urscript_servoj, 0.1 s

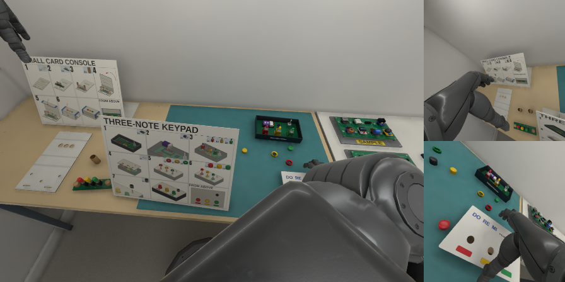R joints -65 4 49 133 37 -44 13, 59 -482 39, 1 -1 -100, 76 -64 2, 96, tips 15 -33 110, 21 125 111, 4 125 112, -12 126 109, -29 119 90. L joints 88 1 -33 65 27 -108 31, 600 59 468, 0 0 -100, -100 0 0, 96, tips 15 12 123, 21 -106 124, 4 -106 125, -13 -107 122, -28 -104 102. Torso joints 360. Base. Head -35 52. Camera 53 -45 642, 50 -35 -79, -57 -82 0
servoj([-1.1397, 0.0631, 0.8471, 2.3151, 0.6437, -0.7683, 0.2297]) # right
rq_move(0) # right
set_thumb([0.015, -0.033, 0.110]) # right
set_index([0.021, 0.125, 0.111]) # right
set_middle([0.004, 0.125, 0.112]) # right
set_ring([-0.012, 0.126, 0.109]) # right
set_little([-0.029, 0.119, 0.090]) # right
servoj([1.5428, 0.0142, -0.5752, 1.1325, 0.4680, -1.8936, 0.5366]) # left
rq_move(0) # left
set_thumb([0.015, 0.012, 0.123]) # left
set_index([0.021, -0.106, 0.124]) # left
set_middle([0.004, -0.106, 0.125]) # left
set_ring([-0.013, -0.107, 0.122]) # left
set_little([-0.028, -0.104, 0.102]) # left
set_torso([0.360])
set_base([0.000, 0.000, 0.0000])
set_head([-0.6124, 0.9124])

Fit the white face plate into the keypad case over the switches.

servoj([-1.1229, 0.0547, 0.8230, 2.2845, 0.6252, -0.7453, 0.2142]) # right
set_thumb([0.015, -0.030, 0.112]) # right
set_index([0.021, 0.123, 0.113]) # right
set_middle([0.004, 0.124, 0.114]) # right
set_ring([-0.012, 0.123, 0.111]) # right
set_base([0.000, 0.000, 0.0001])
